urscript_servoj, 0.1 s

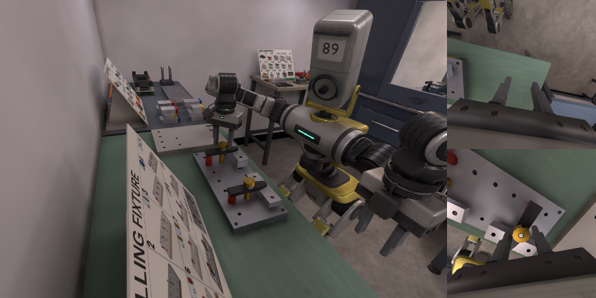R joints 110 34 -81 104 -69 104 -144, 389 -114 82, 0 0 -100, 61 -79 0, 42. L joints 151 75 -118 107 -66 115 29, 329 376 119, 0 0 -100, 8 100 0, 42. Torso joints 240. Base. Camera 722 474 449, -43 -75 -50, -88 47 6
servoj([1.9121, 0.6006, -1.4220, 1.8092, -1.2049, 1.8217, -2.5162]) # right
rq_move(157) # right
servoj([2.6314, 1.3059, -2.0673, 1.8725, -1.1530, 2.0017, 0.5065]) # left
rq_move(159) # left
set_torso([0.240])
set_base([0.000, 0.000, 0.0000])

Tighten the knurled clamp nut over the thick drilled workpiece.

servoj([1.9131, 0.5997, -1.4232, 1.8088, -1.2049, 1.8220, -2.5116]) # right
